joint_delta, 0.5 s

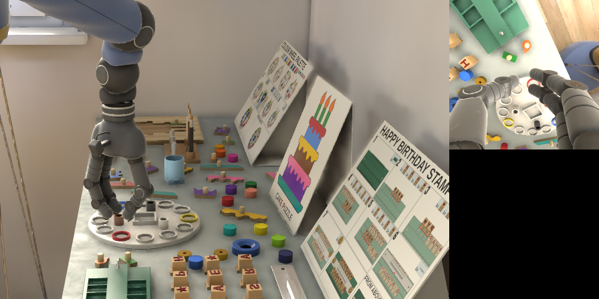R joints 95 94 -128 129 -64 -21 -15, 354 -554 96, -1 0 -100, -72 69 1, 16, tips 0 -20 176, 15 18 178, -15 18 178. Torso joints 826. Camera 187 -1879 648, 26 92 -31, 96 -26 2

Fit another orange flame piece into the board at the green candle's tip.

R500498500499500501501499t500500500i500500500m500500500
